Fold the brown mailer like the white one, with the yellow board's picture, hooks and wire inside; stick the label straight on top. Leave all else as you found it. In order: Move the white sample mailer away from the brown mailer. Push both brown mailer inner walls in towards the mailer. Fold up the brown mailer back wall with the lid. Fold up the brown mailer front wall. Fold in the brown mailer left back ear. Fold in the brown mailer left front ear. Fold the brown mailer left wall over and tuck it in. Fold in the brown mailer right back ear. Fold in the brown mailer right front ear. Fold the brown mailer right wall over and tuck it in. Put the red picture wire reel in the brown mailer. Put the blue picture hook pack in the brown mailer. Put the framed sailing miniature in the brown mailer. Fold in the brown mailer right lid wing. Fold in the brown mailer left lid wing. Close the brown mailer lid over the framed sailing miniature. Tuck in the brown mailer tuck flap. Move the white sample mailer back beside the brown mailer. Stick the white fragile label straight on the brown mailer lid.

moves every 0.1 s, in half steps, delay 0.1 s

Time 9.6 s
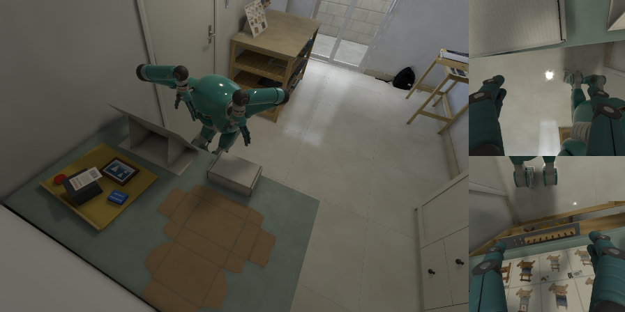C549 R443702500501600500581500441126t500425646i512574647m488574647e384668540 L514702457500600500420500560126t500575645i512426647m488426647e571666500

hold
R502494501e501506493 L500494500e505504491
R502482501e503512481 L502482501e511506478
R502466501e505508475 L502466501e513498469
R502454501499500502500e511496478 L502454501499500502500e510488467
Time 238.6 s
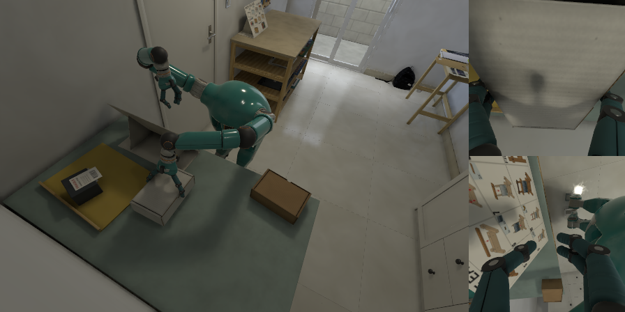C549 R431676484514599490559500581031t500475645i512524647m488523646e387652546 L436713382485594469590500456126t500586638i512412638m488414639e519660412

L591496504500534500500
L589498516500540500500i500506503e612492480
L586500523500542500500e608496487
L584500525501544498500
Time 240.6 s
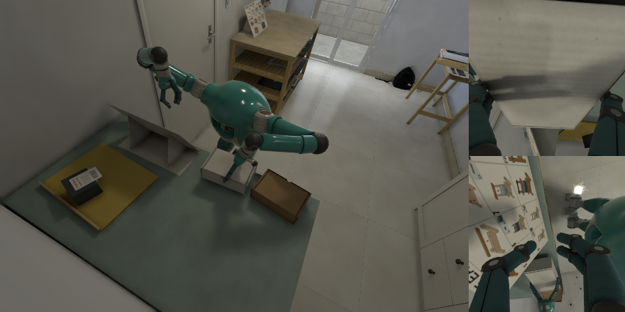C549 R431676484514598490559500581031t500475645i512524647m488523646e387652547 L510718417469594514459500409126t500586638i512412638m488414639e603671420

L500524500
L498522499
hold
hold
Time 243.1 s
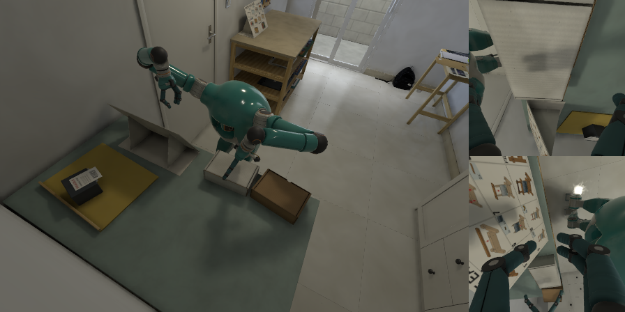C549 R431676484514599490559500581031t500475645i512524647m488523646e387651546 L510704413469594515457500410126t500602626i512397628m488398629e599669418

hold
Lt500499501i500502501m500501501
Lt500493506i500508506m500508506
Lt500483514i500518513m500518513
Lt500477517i500524515m500524515
Lt500480513i500521512m500521512
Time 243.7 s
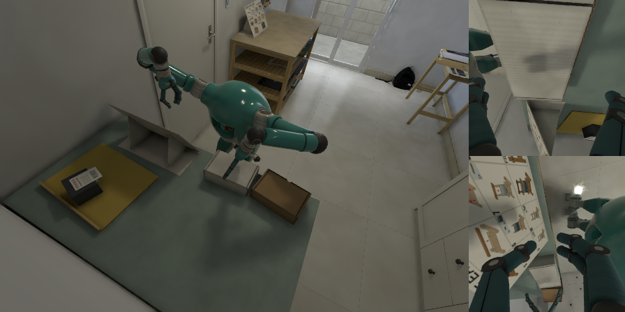C549 R431676484514599490559500581031t500475645i512524647m488523646e387651546 L510704413469594514457500410126t500588638i512413640m488413640e599669418

Lt500488508i500513507
hold
Lt500498501
hold
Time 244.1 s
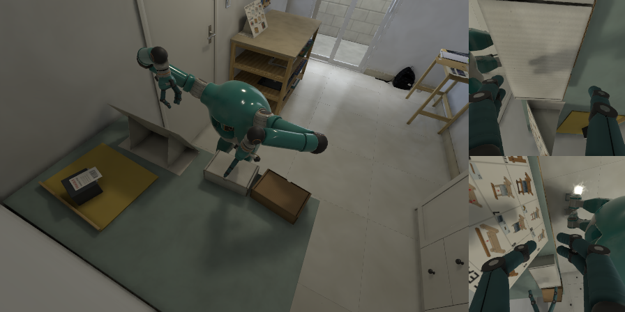C549 R431676484514599490559500581031t500475645i512524647m488523646e387651546 L510704413469594514457500410126t500576646i512425646m488425646e599669418

L490498505506498505500t500491500i500509500m500510501
L473494514514496515500t500488500i500512500m500513501
L458488519520494520500t500489500i500511500m500512500
L451484521523492522500t500491499i500510499m500510499
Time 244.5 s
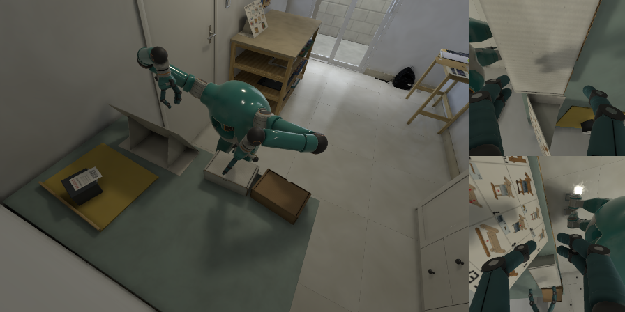C549 R431676484514599490559500581031t500475645i512524647m488523646e387651546 L506703415462590520459503409113t500566646i512436647m488436647e599669418

L449478520526488525500t500493500i500511500m500510500
L448474518528486526500t500494500i500511500m500511500
L446470514529484527500t500494500i500512500m500512500
L444466510532484527500t500493500i500511500m500511500
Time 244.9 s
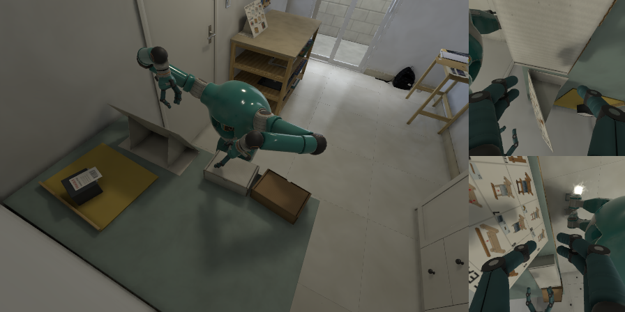C549 R431676484514599490559500581031t500475645i512524647m488523646e387651546 L494698420445577532466514407092t500557646i512448647m488449647e598670416

L445460503533480529500t500493500i500511500m500511500
L446458496536478528500t500492500i500512500m500512500
L449454488536476528500t500492500i500512500m500512500
L450454478538474527500t500491500i500512500m500512500
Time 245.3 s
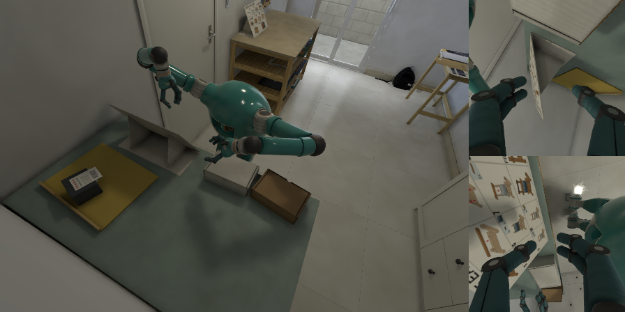C549 R431676484514599490559500581031t500475645i512524647m488523646e387651546 L482689420426554540475533409069t500548646i512462647m488463647e597670415

L454452468538470527500t500491500i500512500m500512500
L457454458540468527500t500490500i500511500m500507500
L462458449542466525500t500488500i500506500m500506500
L465462439541464522500t500488500i500504500m500504500
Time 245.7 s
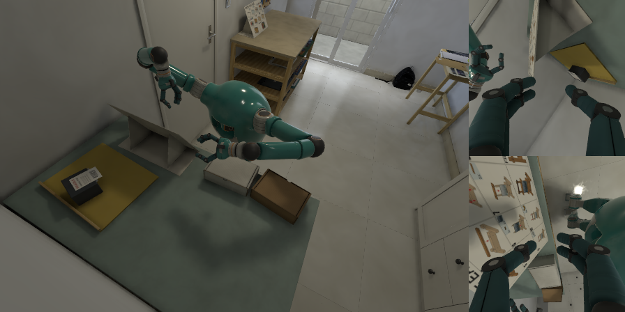C549 R431676484514599490559500581031t500475645i512524647m488523646e387651546 L470677411408525531488558419042t500535646i512476647m488475647e596672414

L472468428543462521500i500501500m500501500
L478474421543460521500t500495498i500505498m500506498
L487484413543458518500t500496500i500501500m500501500
L494494408542458515500t500494499i500504499m500504499
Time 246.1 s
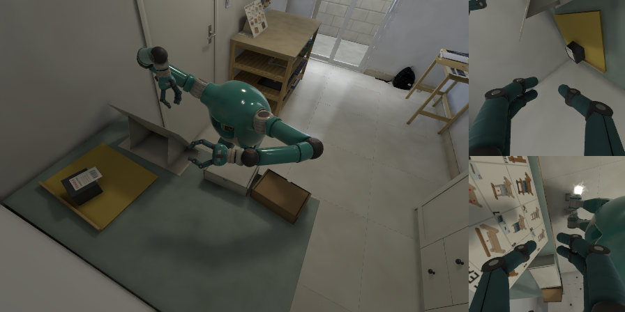C549 R431676484514599490559500581031t500475645i512524647m488523646e387651546 L465671396401506511498577437030t500526645i512479646m488479646e595673413

L500504405544458514500t500489497i500507498m500507498
L505514405542458512500t500499500i500498500m500499500
L514524404542456509500i500496501
L522534406542456507500
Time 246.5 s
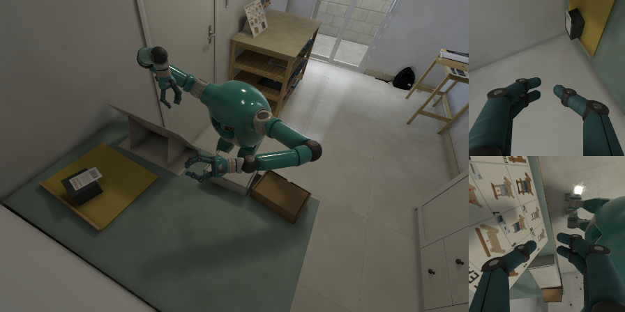C549 R431676484514599490559500581031t500475645i512524647m488523646e387651546 L466674372403499476507595469024t500521645i512480646m488480646e594676411

L527540413540458505500
L532548417537458503500
L536556423537458500500
L540564432537460500500
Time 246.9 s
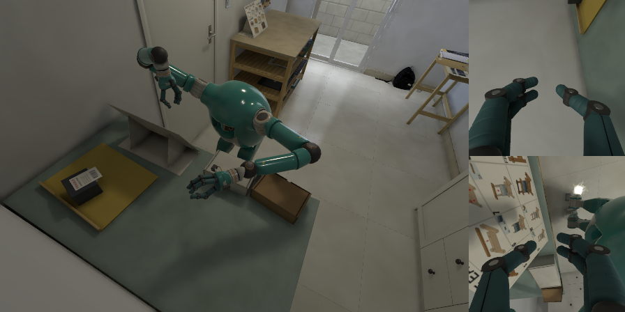C549 R431676484514599490559500581031t500475645i512524647m488523646e387651546 L472682355413506451509600497028t500523645i512478646m488479646e593678411

L543566440535462499500
L547568448534464497500
L548568457531466498500
L548568465529466496500
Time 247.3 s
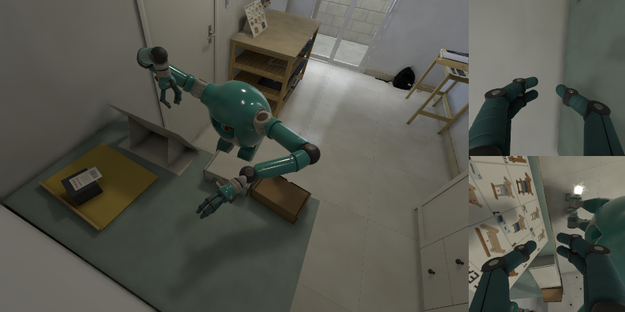C549 R431676484514598490559500581031t500475645i512524647m488523646e387651546 L483699341431525432507596528028t500523645i512478646m488479646e593680410

L547566472529468493500
L545562478526472494500
L536546486520478496500
L518522494
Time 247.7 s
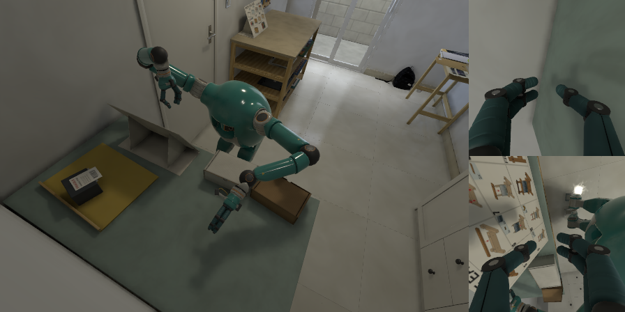C549 R431676484514599490559500581031t500475645i512524647m488523646e387651546 L492711336446540426503589545028t500523645i512478646m488479646e592681409

hold
L500500500
hold
B500500497
L500500500501500498500 B500501489
B501503476
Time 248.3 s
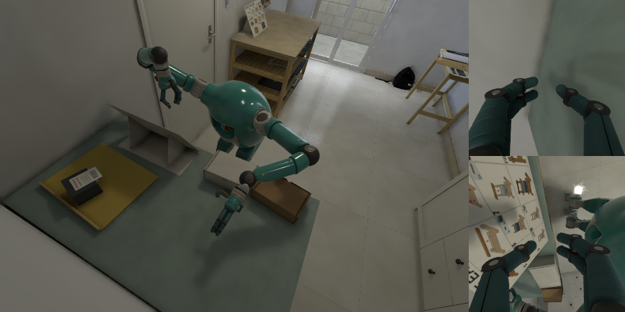C549 R431676484514599490559500581031t500475645i512524647m488523646e388651547 L493713336448541425503588547028t500523645i512478646m488479646e592681409

L498500499500500500500 B501504463
L498500499 B501505452
B502506443
B502507435
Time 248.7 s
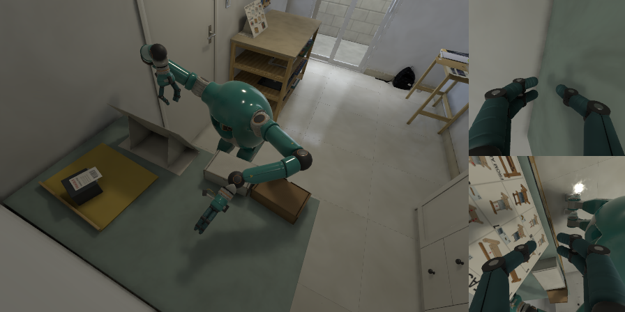C549 R428676492513599489567500575031t500475645i512524647m488523646e391651559 L474713338441542431508588547028t500523645i512478646m488479646e580681401

B502507429
B502507424
B503508422
B503508422
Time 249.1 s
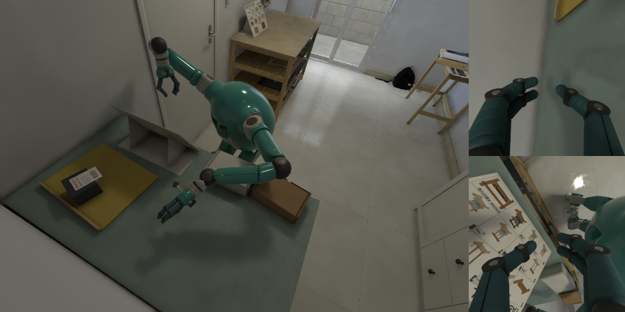C549 R423676512510598486582500557031t500475645i512524647m488523646e405652588 L432713351426542447519588544028t500523645i512478646m488479646e545681386

B502507425
B502507430
B502506437
B502506445
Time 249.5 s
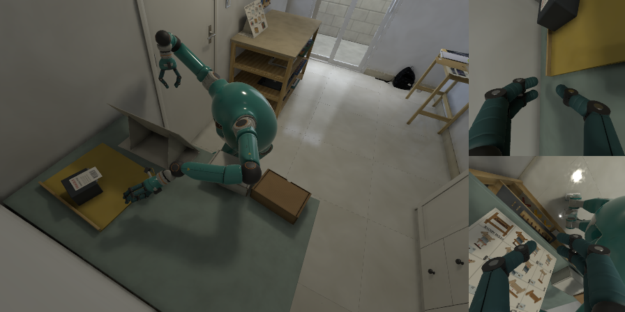C549 R422676528507598484592500539031t500475645i512524647m488523646e417652604 L400713369418542462527588539028t500523645i512478646m488479646e522681382

B501505454
B501503465
B500502478
B500501491
